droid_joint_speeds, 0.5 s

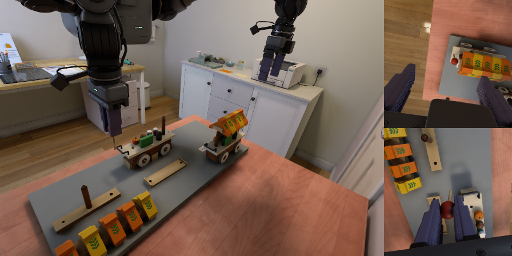R joints 112 49 -119 118 -73 6 66, 426 -261 218, 1 0 -100, -100 1 -1, 20. L joints 120 22 -129 72 -73 35 135, 604 238 331, 0 0 -100, 0 -100 0, 94. Torso joints 625. Base. Camera 839 -454 486, -54 67 -51, 74 66 9

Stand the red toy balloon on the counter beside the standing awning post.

[0.04, -0.57, 0.13, 0.11, 0.10, 0.12, 0.68, 1.00, 0.00, 0.00, 0.00, 0.00, 0.00, 0.00, 0.00, 0.00, 0.002, 0.000, 0.000, 0.000]
